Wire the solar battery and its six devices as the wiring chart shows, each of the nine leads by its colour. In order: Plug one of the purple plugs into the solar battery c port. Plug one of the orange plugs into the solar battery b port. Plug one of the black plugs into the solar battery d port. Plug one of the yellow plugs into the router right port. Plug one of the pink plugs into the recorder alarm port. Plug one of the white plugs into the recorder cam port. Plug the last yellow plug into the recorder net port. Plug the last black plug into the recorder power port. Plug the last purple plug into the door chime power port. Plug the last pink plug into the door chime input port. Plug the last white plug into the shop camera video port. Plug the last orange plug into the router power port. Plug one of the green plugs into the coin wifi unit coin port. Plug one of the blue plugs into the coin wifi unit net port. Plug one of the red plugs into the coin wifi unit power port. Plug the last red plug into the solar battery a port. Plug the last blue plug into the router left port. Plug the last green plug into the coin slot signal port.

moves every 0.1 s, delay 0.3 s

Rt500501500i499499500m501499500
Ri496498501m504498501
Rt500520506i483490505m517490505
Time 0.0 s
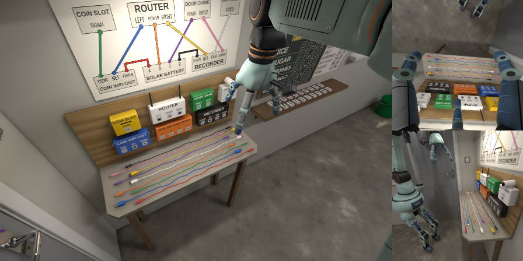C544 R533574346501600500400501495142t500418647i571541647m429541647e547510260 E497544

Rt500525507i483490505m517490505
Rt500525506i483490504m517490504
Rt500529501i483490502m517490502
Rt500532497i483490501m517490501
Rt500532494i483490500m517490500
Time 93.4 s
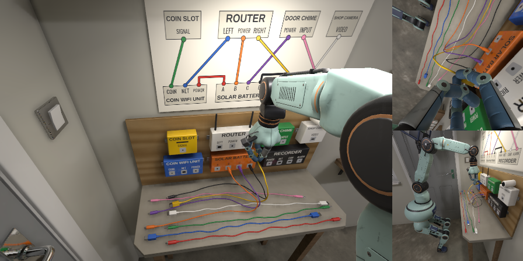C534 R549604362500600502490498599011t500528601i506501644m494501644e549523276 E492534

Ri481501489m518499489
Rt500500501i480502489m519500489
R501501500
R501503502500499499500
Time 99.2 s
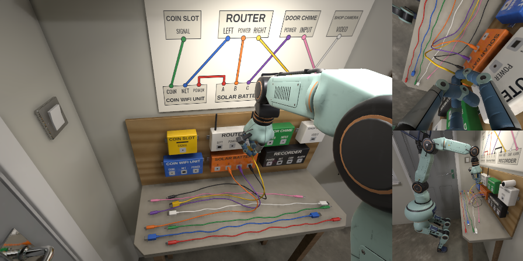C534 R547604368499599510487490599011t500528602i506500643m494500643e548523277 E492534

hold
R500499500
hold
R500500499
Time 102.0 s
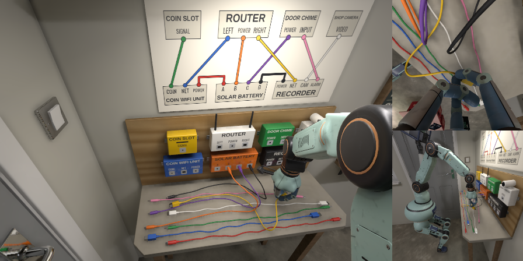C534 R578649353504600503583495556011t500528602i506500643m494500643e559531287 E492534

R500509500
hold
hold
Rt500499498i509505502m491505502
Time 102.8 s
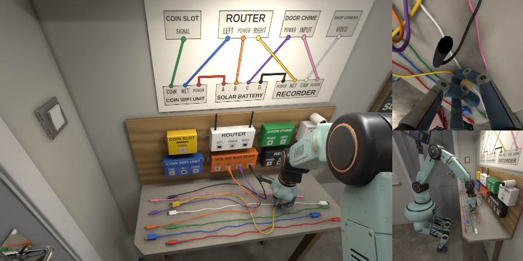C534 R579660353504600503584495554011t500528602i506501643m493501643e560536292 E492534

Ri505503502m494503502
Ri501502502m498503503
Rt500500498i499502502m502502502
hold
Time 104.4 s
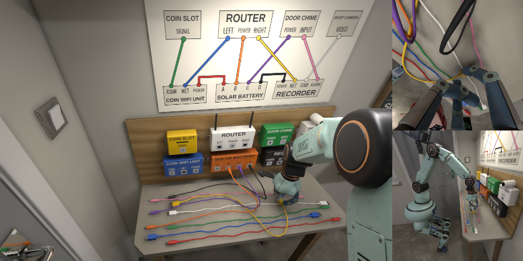C534 R580651354504600503583495555029t500528602i517509647m483509647e559532288 E492534

hold
R500500500
hold
hold
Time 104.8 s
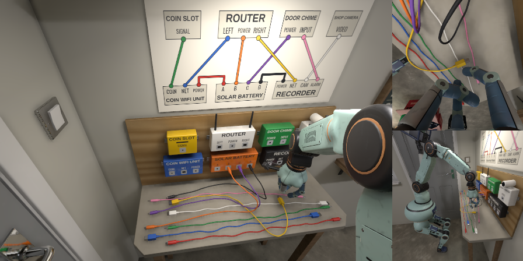C534 R582643355505600504581494559028t500528602i517510647m483509647e560530285 E492534

hold
hold
hold
hold
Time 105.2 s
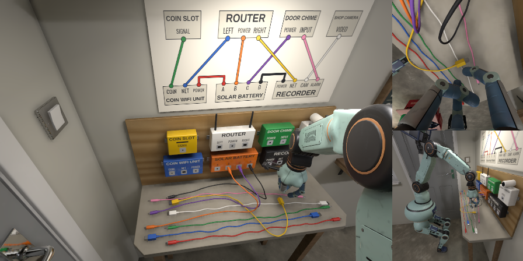C534 R582643355505600503581494559029t500528602i517510647m483509647e560530285 E492534

hold
hold
hold
hold
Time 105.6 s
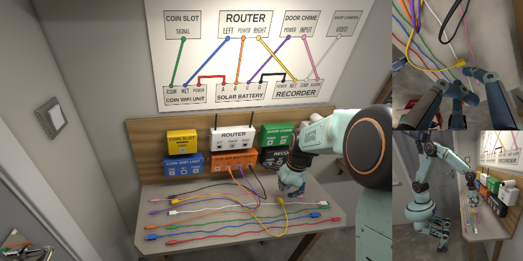C534 R582643355505600503581494559028t500528602i517510647m483509647e560530285 E492534

hold
hold
hold
hold
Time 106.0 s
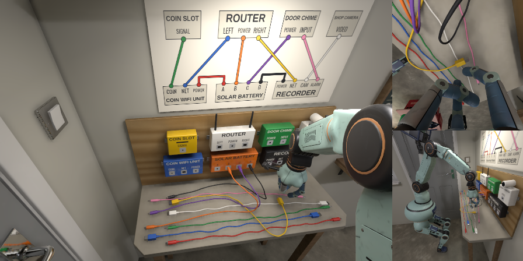C534 R582643355505600503581494559029t500528602i517510647m483509647e560530285 E492534

hold
hold
R500500500500496500500
R500500500500493500500
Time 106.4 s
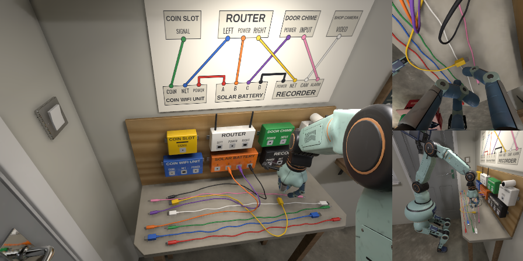C534 R582643355505600503581494559029t500528602i517510647m483509647e560530285 E492534

R501500500500489500500
R501500500500486500500
R502500500500484500500
R502500500500483500500
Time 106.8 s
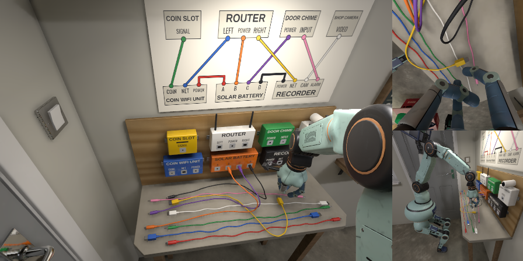C534 R582643355504600504577494563029t500528602i517510647m483509647e560530285 E492534

R502500500500482500500
R501500500500482500500
R501500500500482500500
R501500500500482500500
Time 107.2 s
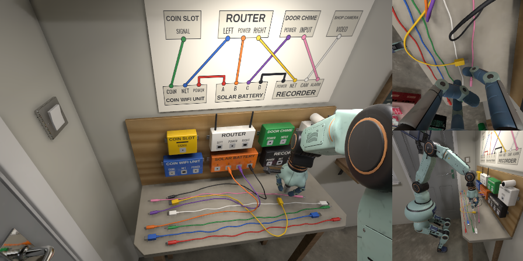C534 R583643356503600505561494579029t500528602i517510647m483509647e560530285 E492534

R502500500499483500500
R502500500499483500500
R501500501500482500500
R501500501500483500500
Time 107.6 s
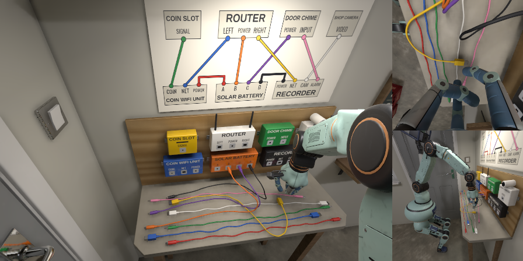C534 R583643356502600505536494593028t500528602i517510647m483509647e561530285 E492534

R502500500500484500500
R502500500500484500500
R501500500500488500500
R501500500500492500500
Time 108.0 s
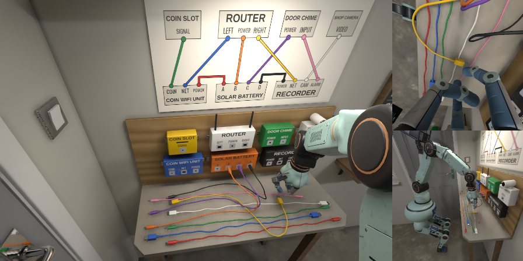C534 R584643356501600505511495599029t500528602i517510647m483509647e561531285 E492534

R500500500500495500500
hold
R500500500
hold
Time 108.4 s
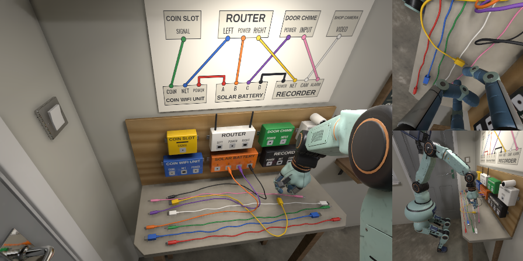C534 R585643356500600505492495600028t500528602i517510647m483509647e562531286 E492534

R501500501
R505500504
R511500509
R517500515
R520500518
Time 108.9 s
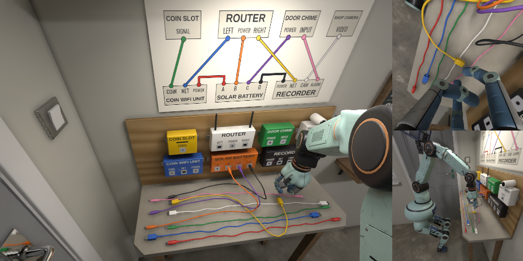C534 R585643356500600505490495599029t500528602i517510647m483509647e562531286 E492534

R518500516
R513500512
R507500506
hold
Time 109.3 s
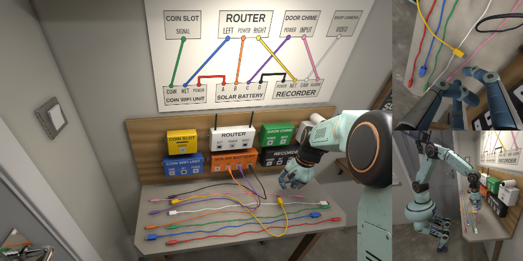C534 R591643362499600505490495599029t500528602i517510647m483509647e565535290 E492534

hold
hold
R496504496
R492507490
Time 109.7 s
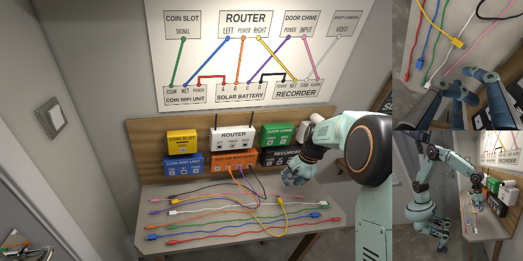C534 R595643365500600505490495599028t500528602i517510647m483509647e567538292 E492534

R487510485500501500500
R484513481
R483515479499500500500
R484516479
